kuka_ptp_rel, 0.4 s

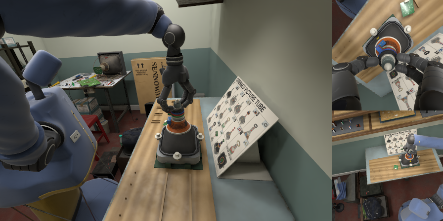R joints 155 30 -132 104 -79 51 121, 667 -236 224, 0 0 -100, 89 45 0, 40, tips 0 -32 159, 15 30 160, -15 30 160. Torso joints 329. Base. Camera 546 -787 522, 12 87 -48, 98 -18 -8

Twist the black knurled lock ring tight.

PTP_REL {A1 -0.74, A2 0.28, A3 1.10, A4 -0.28, A5 -1.23, A6 -0.28, A7 7.62}
GRIP(24.6)
SET_thumb({thumb_x 0.0, thumb_y 1.0, thumb_z 0.0})
